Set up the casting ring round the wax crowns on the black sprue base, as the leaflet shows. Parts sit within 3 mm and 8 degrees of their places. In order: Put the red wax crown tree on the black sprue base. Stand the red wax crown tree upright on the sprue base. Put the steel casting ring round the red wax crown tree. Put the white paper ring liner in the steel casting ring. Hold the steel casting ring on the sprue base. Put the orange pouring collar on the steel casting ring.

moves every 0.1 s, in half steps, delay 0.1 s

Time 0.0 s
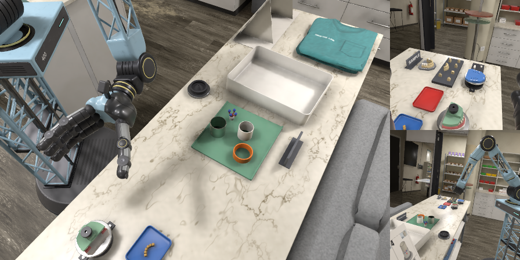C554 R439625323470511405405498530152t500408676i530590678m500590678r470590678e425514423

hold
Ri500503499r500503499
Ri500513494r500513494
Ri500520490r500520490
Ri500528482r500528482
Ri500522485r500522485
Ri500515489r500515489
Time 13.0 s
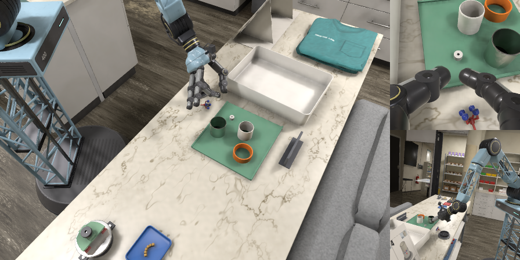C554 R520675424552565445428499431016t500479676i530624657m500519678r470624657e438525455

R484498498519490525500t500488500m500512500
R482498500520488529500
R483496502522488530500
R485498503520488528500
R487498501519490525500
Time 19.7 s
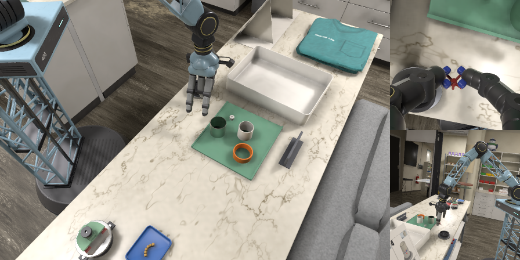C554 R509678428514599493466498406019t500476676i530609669m500518678r470609669e428523405

R487494521497484470500
R489496520496486472500
R492496517497490479500e494466583
R495496511497494487500
R497498503498498493500
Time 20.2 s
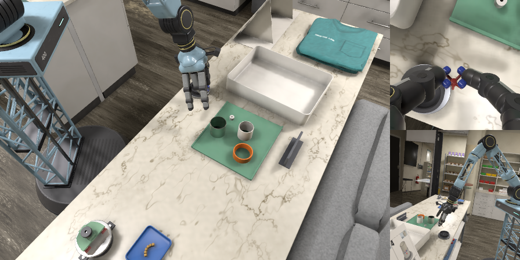C554 R507677433535594493477502403019t500476676i530609669m500518678r470609669e425513423

R497500503499498494500e499492539
R499498506499496494500e499494529
R498498501498496493500e499496520
R497500503499496494500e500496518
R494502507499498494500e498500500
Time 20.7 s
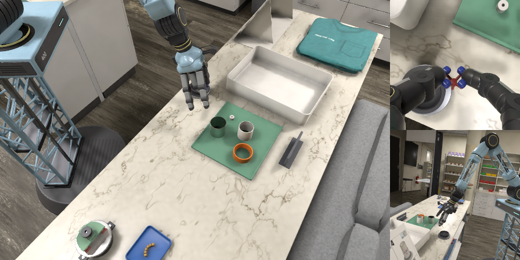C554 R507676433540592494480502402019t500476676i530609669m500518678r470609669e425512430

R494502507499498496500e497504470
R497500503499496494500e496506448
R499498504500496492500
R498496510499494487500
R495498513498492483500e490520415
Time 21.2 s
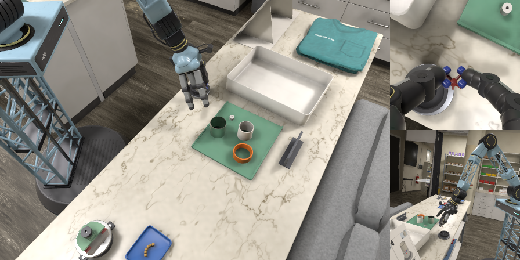C554 R506676435546589494483502401019t500476676i530609669m500518678r470609669e424513419

R493498513499490479500e490526413
R492498517500488475500e494534406
R489498520499484471500
R488500522498482465500
R488502524499480463500t500504499i500499500m500496499r500499500
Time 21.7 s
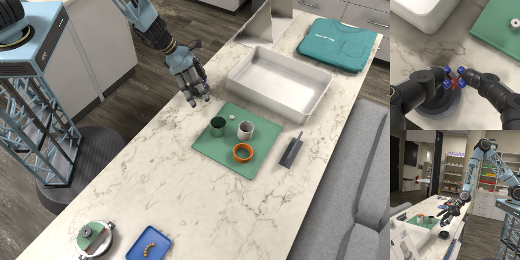C554 R504676440564576499496502400019t500476676i530609669m500518678r470609669e423522397

R486504525501480463500
R486504525501482463500
R485504521500484467500i500498501r500498501
R487504518499484471500
R491506512499488477500
